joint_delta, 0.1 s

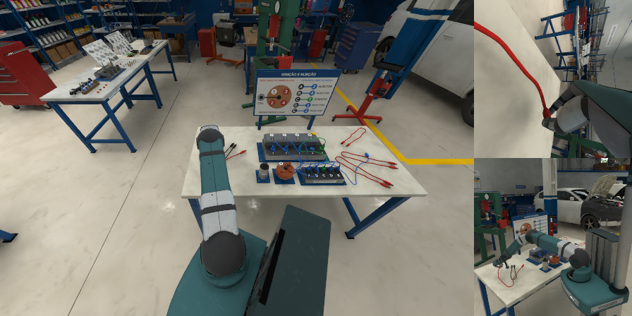R joints 55 71 60 -3 -55, 503 -656 858, -16 -63 -76, 97 -24 0, 3, tips 15 34 124, 16 58 125, 7 45 63. Torso joints 673. Base. Head -65 46. Camera -25 100 1626, 29 -62 -72, -90 -43 0

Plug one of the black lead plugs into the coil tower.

R496505491503502497t501513496i502487495m500500500
